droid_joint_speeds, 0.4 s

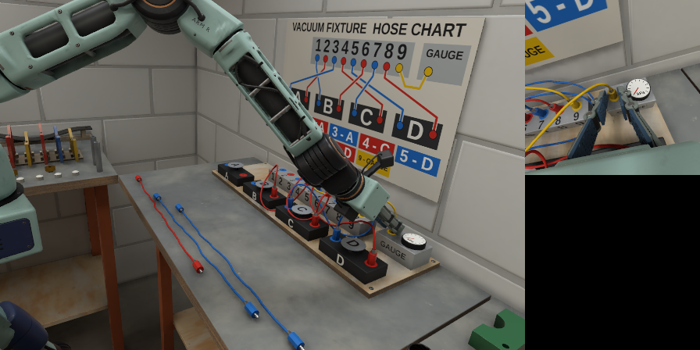R joints 28 56 -19 84 111 33 -118, 682 -412 929, 77 -16 -62, -20 -98 0, 24. Torso joints 386. Base. Camera -4 -705 1287, 66 66 -36, 72 -69 6

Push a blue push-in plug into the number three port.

[0.00, -0.08, -0.01, 0.10, 0.01, 0.02, -0.04, 0.83, 0.000, 0.000, 0.000, 0.000]
